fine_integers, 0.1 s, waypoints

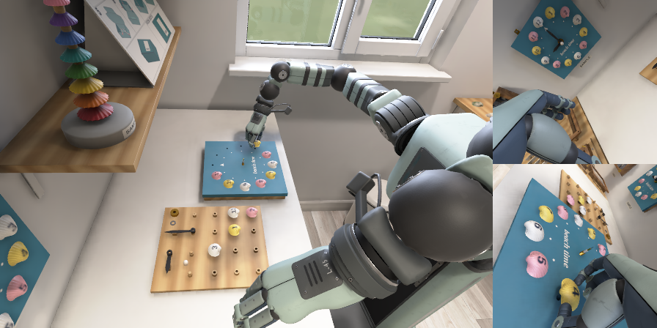R 391 -462 54, 1 0 -100, 65 76 0, 17, tips 14 18 91, 15 59 92, 5 37 57, -8 35 50. L 527 193 334, 0 0 -100, -100 0 0, 81, tips 13 10 103, 18 -89 104, 3 -89 105, -11 -90 102. Base. Camera 615 303 672, -19 -72 -67, -98 19 7
39069,-46210,5374,10796,29390,20,1710,1373,1789,9089,1454,5857,9166,526,3660,5675,-820,3509,5042,52701,19317,33441,22211,-22211,-35,8060,1261,1028,10332,1774,-8899,10427,337,-8948,10526,-1056,-9014,10208,0,0,0

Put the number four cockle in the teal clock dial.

39167,-46296,4964,10958,29436,47,285,1384,2136,8957,1520,5375,9013,523,3662,5721,-818,3511,5033,52695,19403,33434,22211,-22211,-12,8060,1261,1028,10332,1774,-8899,10427,337,-8948,10526,-1056,-9014,10208,4,16,1
